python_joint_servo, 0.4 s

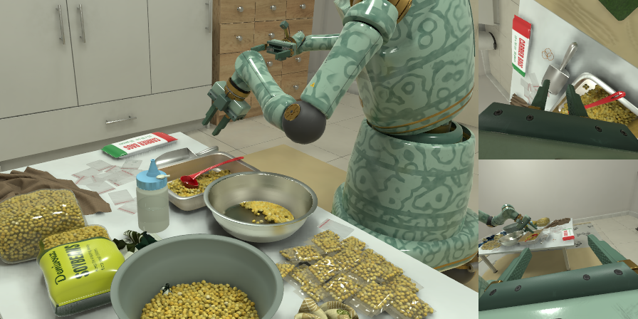R joints -8 45 35 95 -63 87 -123, 470 -428 243, 59 80 -7, 81 -59 2, 110. L joints 58 29 -58 118 165 101 -86, 587 96 126, 52 -13 -85, -74 43 -52, 33. Torso joints 20. Camera 393 1298 559, 9 -91 -40, -99 -11 3
right.servo_j([-0.135, 0.788, 0.610, 1.656, -1.096, 1.523, -2.153])
right.gripper.move(0.110)
left.servo_j([1.013, 0.513, -1.006, 2.054, 2.871, 1.768, -1.496])
left.gripper.move(0.033)
torso.move(0.020)

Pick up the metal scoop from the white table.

left.servo_j([0.964, 0.392, -0.869, 1.954, 2.875, 1.857, -1.906])
left.gripper.move(0.030)
